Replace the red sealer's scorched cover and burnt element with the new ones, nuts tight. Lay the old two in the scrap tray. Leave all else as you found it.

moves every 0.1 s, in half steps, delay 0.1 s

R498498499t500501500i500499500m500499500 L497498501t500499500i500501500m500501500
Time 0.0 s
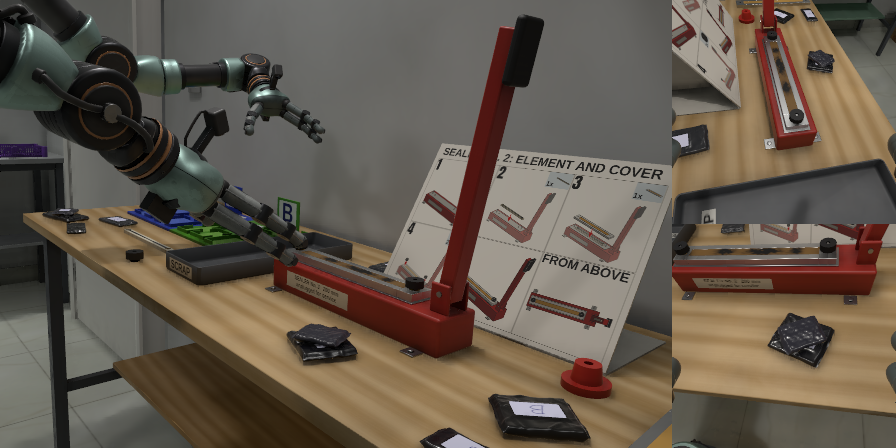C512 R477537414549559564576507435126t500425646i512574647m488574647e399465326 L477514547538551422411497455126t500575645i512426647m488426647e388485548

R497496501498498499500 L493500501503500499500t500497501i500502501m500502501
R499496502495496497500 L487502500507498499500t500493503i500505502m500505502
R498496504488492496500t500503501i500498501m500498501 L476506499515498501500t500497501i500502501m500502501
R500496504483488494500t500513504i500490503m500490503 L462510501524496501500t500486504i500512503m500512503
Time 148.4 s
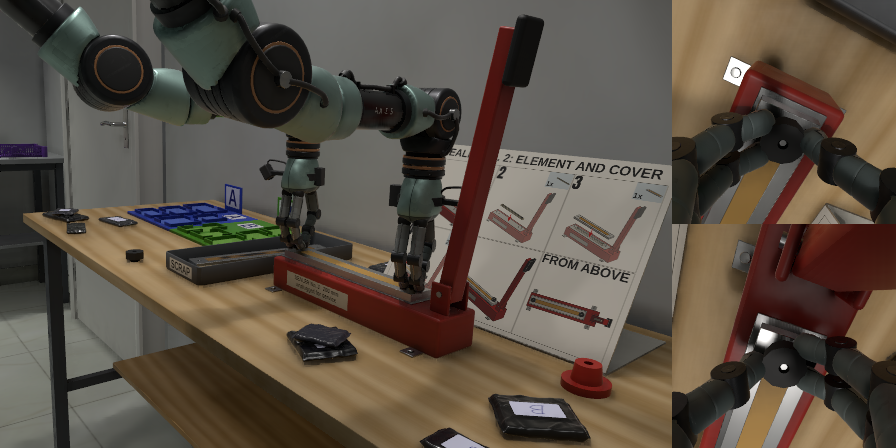C512 R533560452500600500454500411017t500481645i512514647m488514646e479493394 L488560505500600500546500589017t500519645i512486646m488484646e421493463

R499498499500490500500t500498500i500502500m500502500 L499498499500490500500t500502500i500498500m500498500
R499498499500482500500t500497500i500503500m500503500 L499498499500482500500t500503499i500497499m500497499
R499498499500446500500t500496500i500503500m500504500 L499498499500446500500t500504500i500496500m500497500
R499498499500410500500t500492500i500510500m500511500 L499498499500408500500t500507500i500489500m500493500
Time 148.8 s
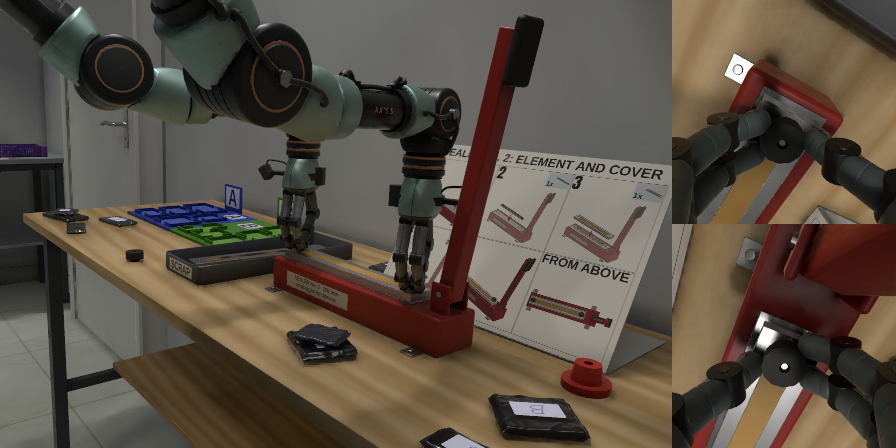C512 R533560452500600500464499407022t500478645i512518647m488517647e479493394 L488560505500600500536500593022t500521645i512483646m488480646e421493463

R499498499501390499500t500495500i500511499m500511500 L498498496500390500500t500505500i500489500
R497498497501388501500i500507500m500508500 L498498496500388500500t500503500i500491500
R497498497500386500500i500502500m500502500 L497498497500386500500i500497500
R497498497500388500500 L496496499500388500500i500501500
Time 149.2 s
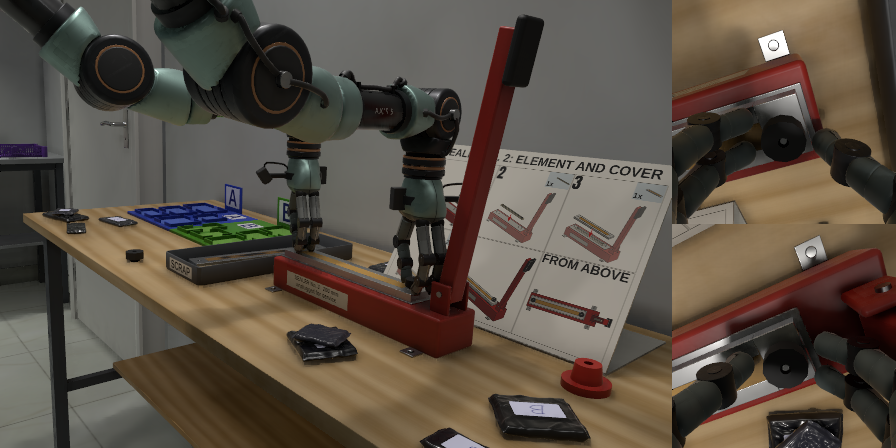C512 R533560452500600500551500414037t500472646i512526647m488527647e479493394 L488560505500600500449500586036t500527645i512472646m488474646e421493463

R498498496500386500500m500499500 L497498500500386500500
R500498497500386500500 L499498499500386500500
R499498499500386500500 L499496499500388500500
R497498497501386501500 L497496497500386500500
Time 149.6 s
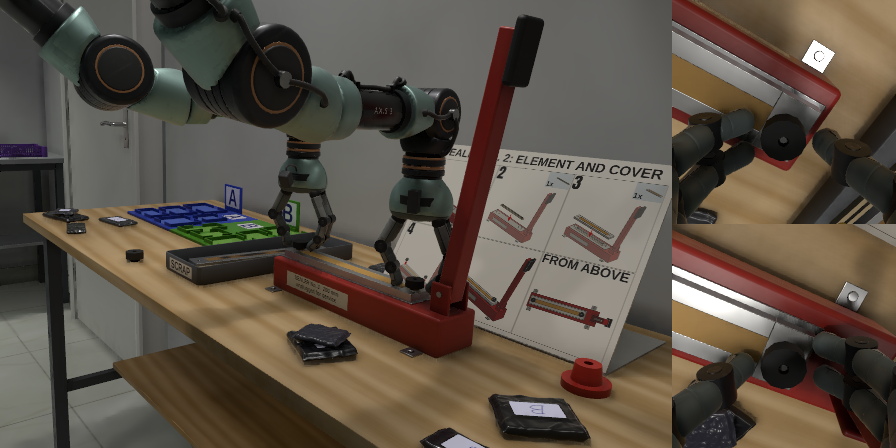C512 R533560452500600500596500471036t500473645i512526647m488525646e479493394 L488560505500600500404500529036t500527645i512474646m488474646e421493463

R497498497501388501500 L497498497500388500500
R499498499500388500500 L497498497500388500500
R499498499500388500500 L499498499500390500500
R497496497500386500500 L499498499500386500500
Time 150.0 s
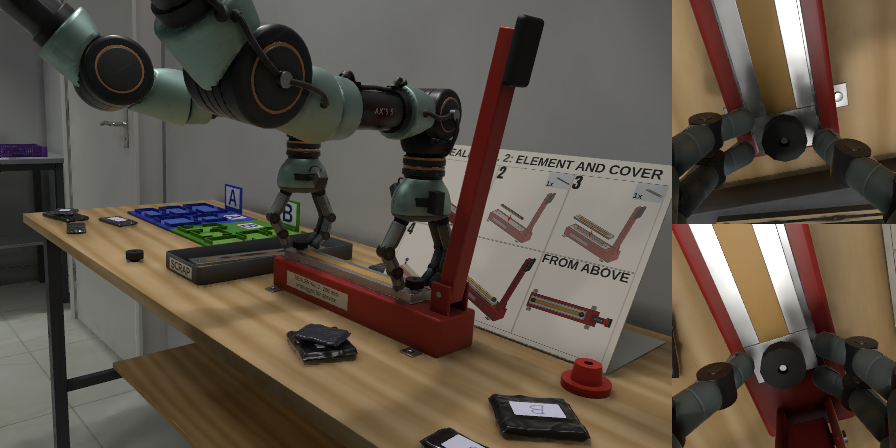C512 R533560452500600500580500560036t500473645i512526647m488525647e479493394 L488560505500600500420500440036t500527645i512474646m488474646e421493463

R497496497500388500500 L499498499500388500500
R497498497500390500500 L497496497500390500500
R499498499500386500500 L497496497500386500500
R499498499500386500500 L497498497500386500500
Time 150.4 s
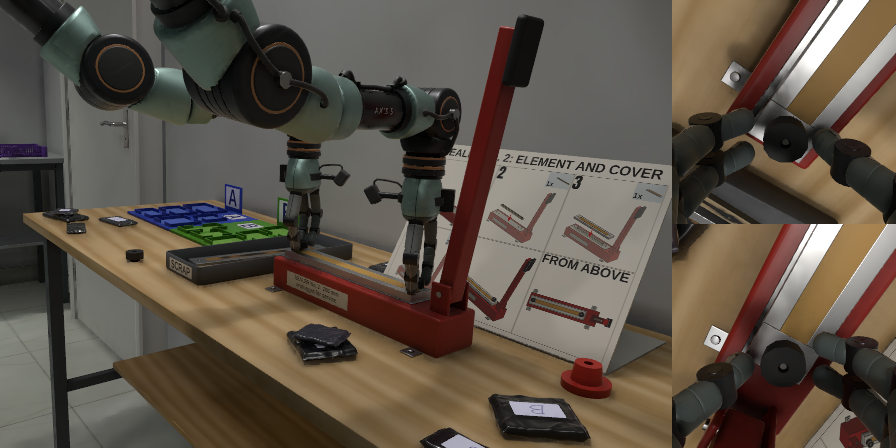C512 R533560452500600500509500600036t500473645i512526647m488526647e479493394 L488560505500600500491500400036t500527645i512474646m488474646e421493463

R497498497500386500500 L499498499500386500500
R497498497500388500500 L497498500500388500500
R497498497500388500500 L497498500501388501500
R500498497500388500500t500504500i500495500m500496500 L497498497501388501500t500497500i500504500m500504500
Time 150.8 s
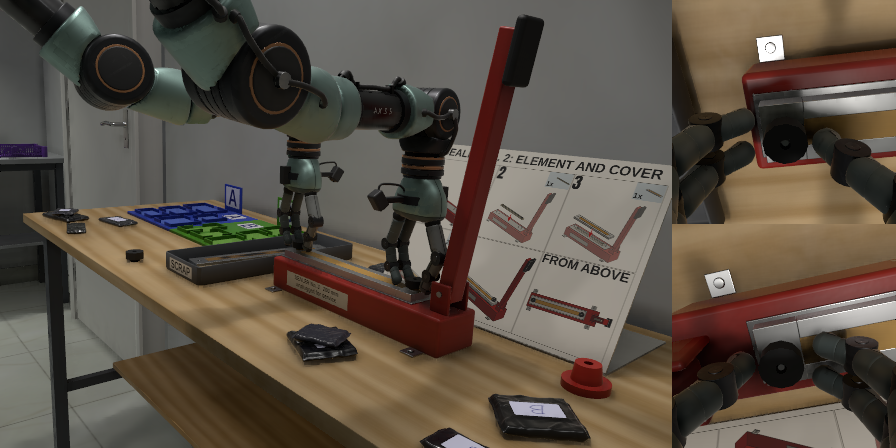C512 R532560452500600500433500574035t500473645i512526647m488526647e478493394 L488560506500600500567500426036t500527645i512474646m488474646e421492463

R501498496500386500500t500505500m500495500 L498496496500386500500t500496500m500505500
R500498497501388501500i500495500m500495500 L498496496500388500500i500504500
R497498497500388500500t500505500i500495500m500495500 L499498499500388500500t500496500i500504500m500505500
R497498497500394500500t500505500i500495500m500495500 L499498499500394500500t500496500i500504500m500505500
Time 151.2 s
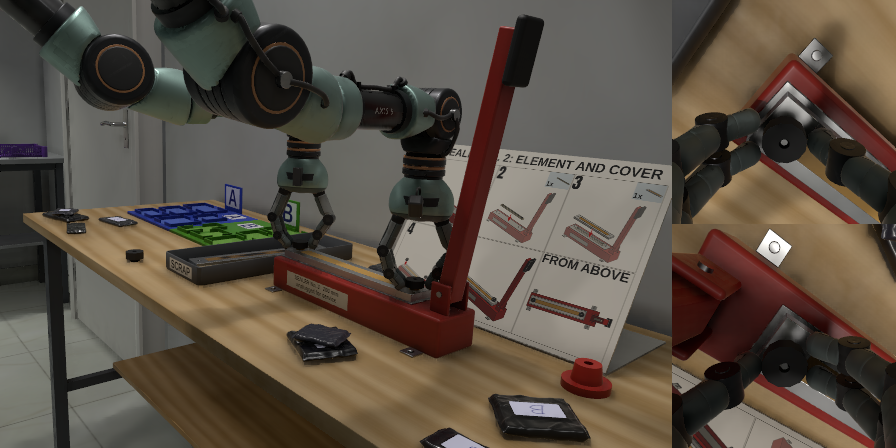C512 R533560452500600500400500499025t500478645i512521647m488520647e479493394 L488560505500600500600500501027t500523645i512478646m488479646e421493463

R496498499500434500500t500505500i500495500m500495500 L497498500500434500500i500504500
Rt500499500i500495500m500495500 Lt500496500i500504500m500505500
R497498500500496500500i500495500m500499500 L497496497500496500500t500501500i500504500m500501500
Rt500511496i500493497m500493497 Li500504501m500500499
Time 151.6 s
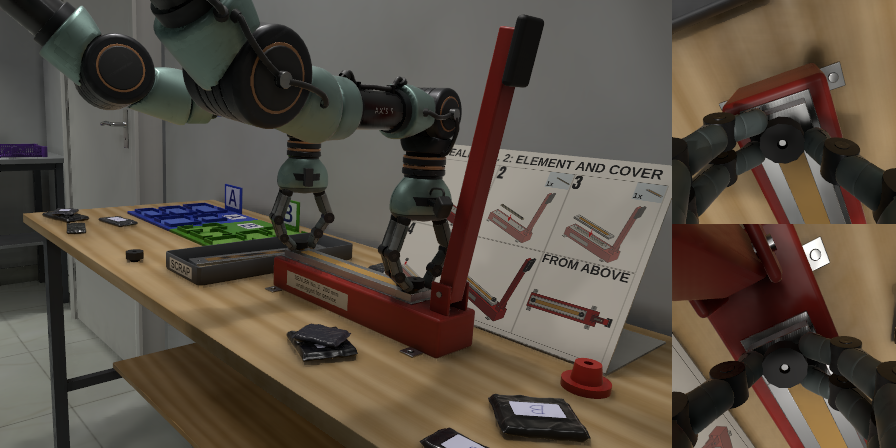C512 R533560452500600499405500470021t500479646i512516647m488517647e479493394 L488560505500600500595500530021t500520645i512483646m488482647e421492463

Rt500522491i500487494m500487494 Li500504500m500499499
R499498499501508499500t500531485i500480491m500480491 L499498499500508500500i500502500
R499498499501544499500t500527487i500481492m500482493 L499498499501544499500t500489497i500508497m500509498
R496496499500584500500t500525488 L499498499501584499500t500481493i500514494m500516495
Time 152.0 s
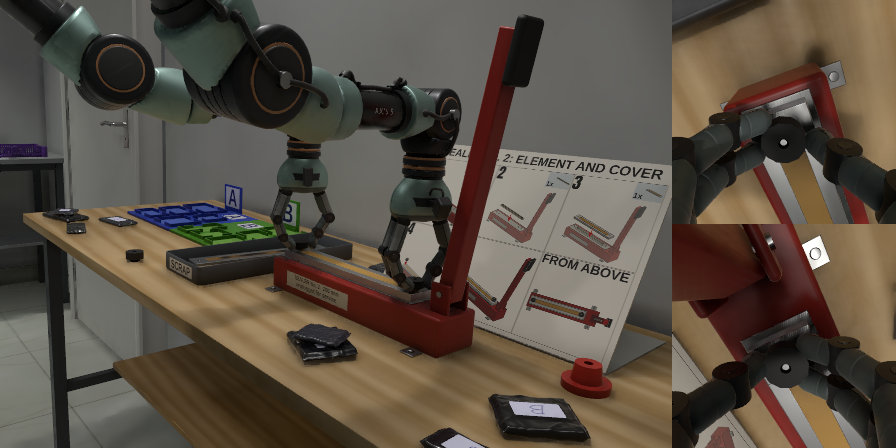C512 R533560452500600500402500482016t500483645i512516646m488515646e479493394 L488560505500600500598500518020t500521645i512484647m488482646e421493463

R496496499500606500500t500526487i500480491m500480492 L497498497500606500500t500484494i500513495m500514496
R496496499500610500500t500529484i500477489m500478490 L497498500500610500500t500482492i500515493m500515494
R496496499500610500500t500532481i500475487m500476488 L496498499500608500500t500478490i500517492m500518493
R497496500500608500500t500534480i500474487m500475487 L496496499500606500500t500475488i500520491m500520492
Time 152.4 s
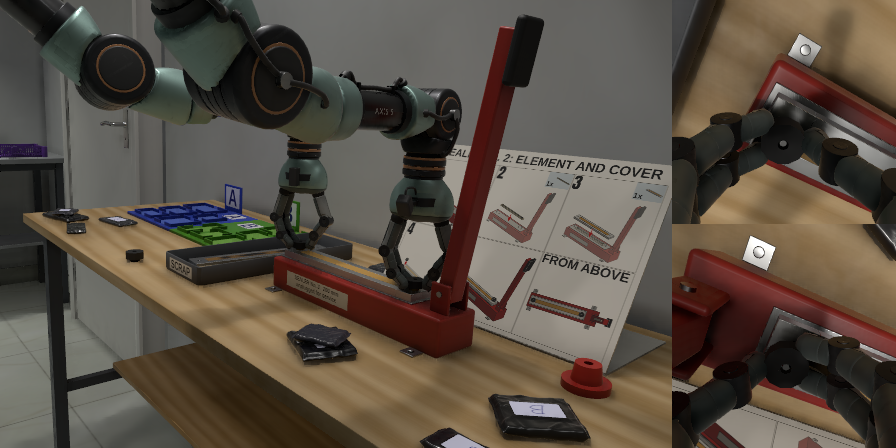C512 R533560452500600500413500549016t500483645i512515646m488515646e479493394 L488560505500600500587500452017t500519645i512486646m488483646e421493463

R497496500501610499500 L496496499500610500500t500477489i500518492m500519492
R497496500501608499500m500475488 L497498500500608500500t500474487i500520491m500521491
R497496500500606500500 L497498500501606499500t500471484i500522489m500523489
R499496501500608500500 L497496500499608499500m500523490
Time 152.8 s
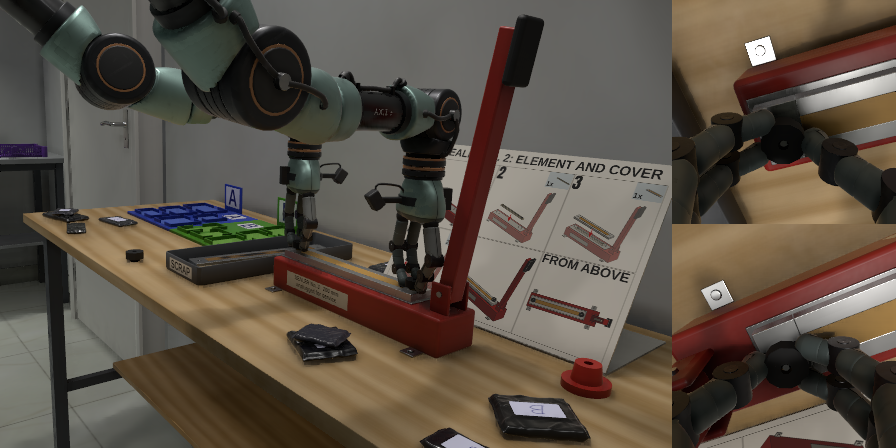C512 R533561452500600500484500599015t500483645i512515646m488515646e479493394 L488560505500600500517501401016t500518644i512486646m488484646e421493463

R499496501500608500500 L497496500499608499500t500476488i500518492m500520492
R499496501501608499500 L497496500500606500500t500473486i500521490m500522490
R499496501501610499500 L497496500501608499500t500470483i500524488m500525488
R499496501500610500500 L497496500500610500500t500468482i500525488m500526488
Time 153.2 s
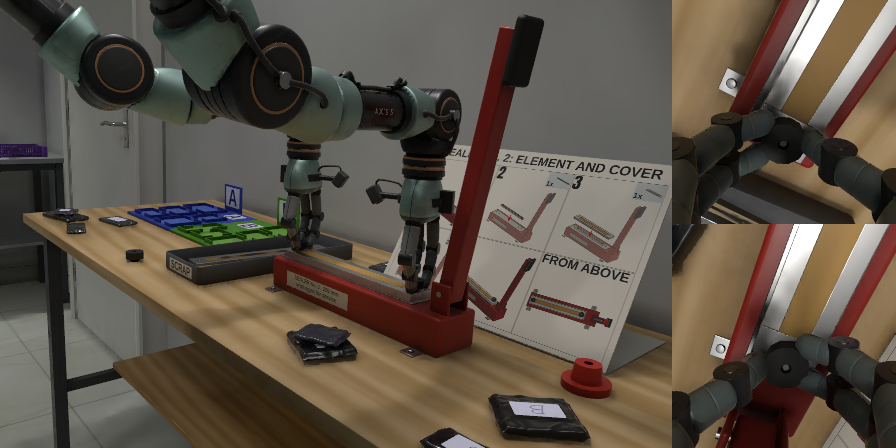C512 R533560452500600500560500580015t500483645i512515646m488515646e478494394 L488560505500600500441500419016t500518644i512486646m488484646e421493463

R499496501500608500500 L497496500500608500500
R500496500501608499500 L499496501500606500500
R500496500500610497500 L499496501500608500500
R500496500500606500500 L499496501500606500500
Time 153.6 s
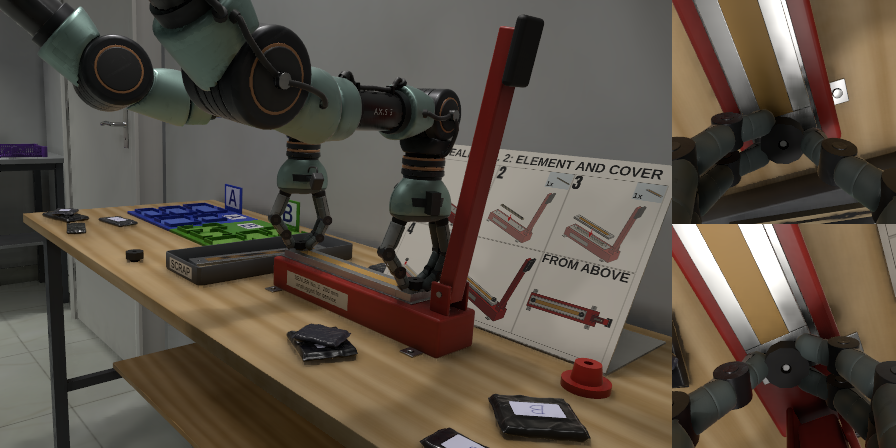C512 R532560452500600500599500512015t500483645i512515646m488515646e478493394 L488560505500600500401500486016t500518644i512486646m488485646e421493463

R500496500500596500500 L499496501500596500500
R501496499500584500500 L499496501500584500500
R501496499500574497500 L499496501500574500500
R500496497500564497500 L499496501500562500500
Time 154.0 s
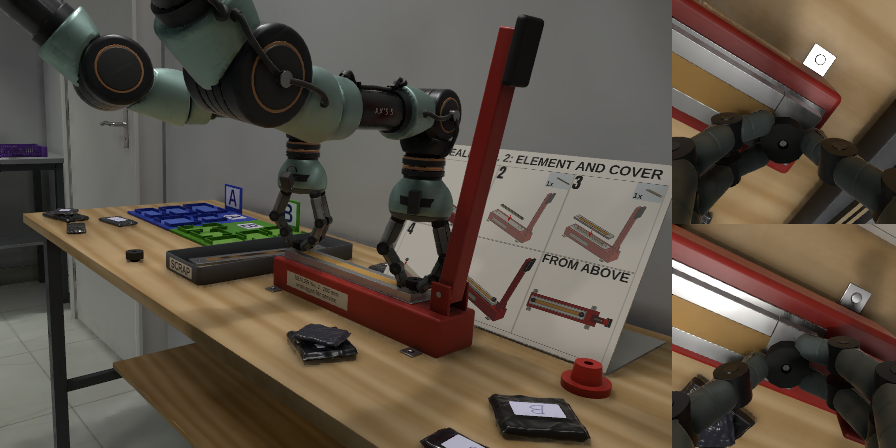C512 R532561452499600500590501456015t500483645i512515646m488515646e479493394 L488560505500600500409500542016t500518644i512486646m488485646e421493463

R500496497500538500500 L499496501501538499500
R500496497500514500500
L500496500500502500500
hold
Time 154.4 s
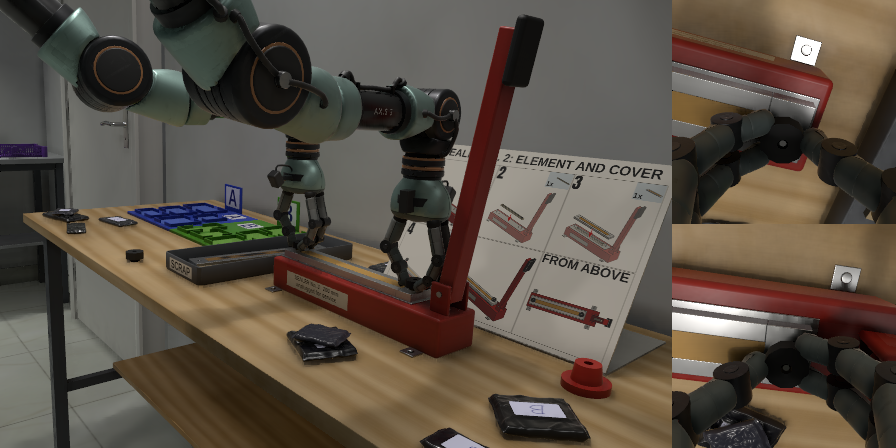C512 R532560452500600500577500437015t500483645i512515646m488515646e478493394 L488560505500600500421500562016t500518644i512486646m488484646e421493463

hold
R500496497500522500500 L499496499501522499500
R500496497500544500500 L500496500501544499500
R500496497500554500500 L500496500500554500500
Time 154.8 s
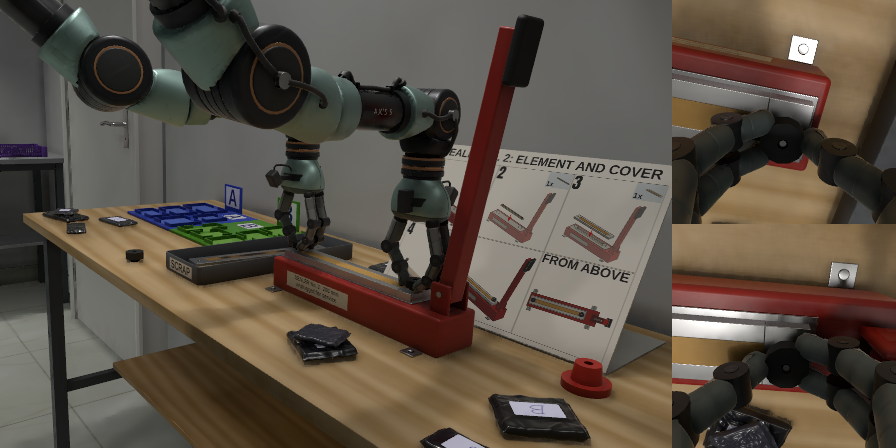C512 R533560452500600500567500426015t500483645i512515646m488515646e479493394 L488560505500600500432500573016t500518644i512486646m488484646e420493463

R500496497500554500500 L500496500500554500500
R500496497500556500500 L499496499501554499500
R500496497500552500500 L499496499501552499500
R498496496500532500500 L500498500501532501500
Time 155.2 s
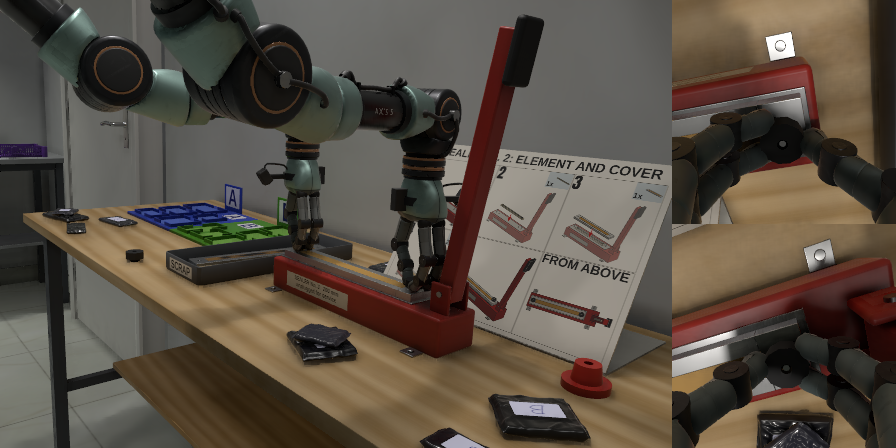C512 R533560452500600500534500406015t500483645i512515646m488515646e479493394 L488560505500600500464501593016t500518644i512486646m488484646e420493463

R498496496499514499500
hold
R498496496500502500500 L499496499501502499500
hold
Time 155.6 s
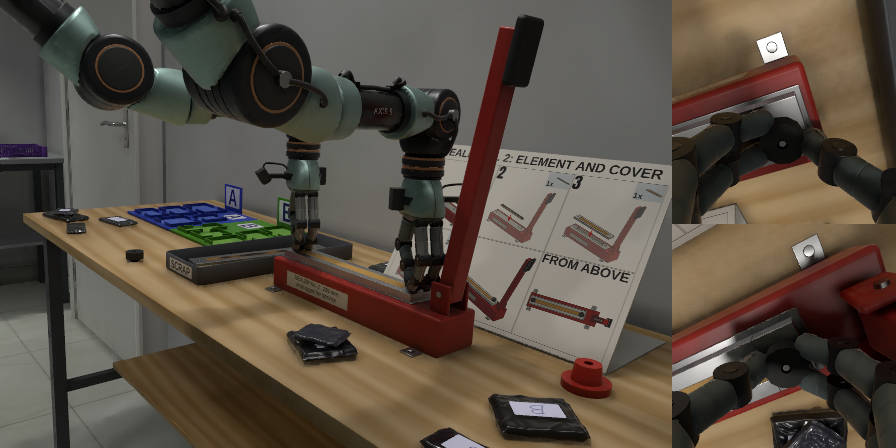C512 R533560452500600500530500404015t500483645i512515646m488515646e479493394 L488560505500600500469500595016t500518644i512486646m488484646e421493463

hold
R498496496500524500500 L499498499500524500500t500469482m500527486
R498496496500546500500 L499498499500546500500
R498496496500554500500 L499496499500554500500
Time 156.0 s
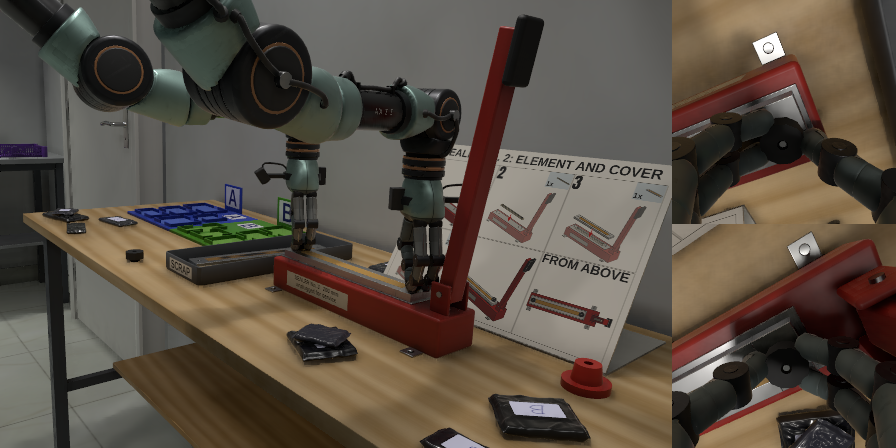C512 R533560452500600500519500402015t500483645i512515646m488515646e479493394 L488560505500600499480501598016t500518644i512486646m488484646e421493463

R498496496500556500500 L500496500501554499500
R497496497500558500500 L501496499501556499500
R497496497500554500500 L500496497501552499500
R497496497500534500500m500473487 L500496497500534500500
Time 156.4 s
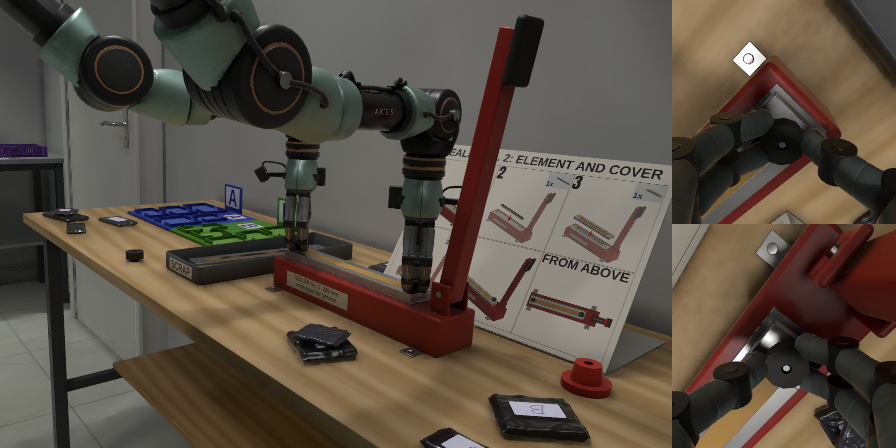C512 R533560452500600500481500402016t500483645i512515646m488516646e479493394 L488560505500600499518501598016t500518644i512485646m488484646e421493463

hold
Li500522489m500528486
Ri500477489m500471486
R493496496500506500500 L503496494501504499500
